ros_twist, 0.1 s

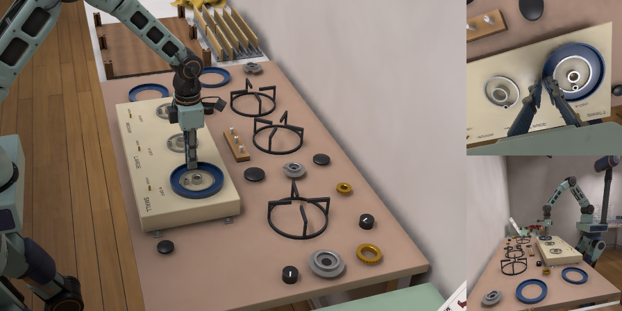R 514 114 85, 0 0 -100, 1 -100 0, 16. Base. Camera 296 -1071 966, 22 78 -59, 96 -27 0

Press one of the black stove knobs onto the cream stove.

twist: {linear: {x: 0.004, y: -0.005, z: 0.064}, angular: {x: -0.01, y: 0.00, z: -0.05}}
gripper: {position: 0.016}
cmd_vel: {linear: {x: 0.000, y: 0.000}, angular: {z: 0.00}}
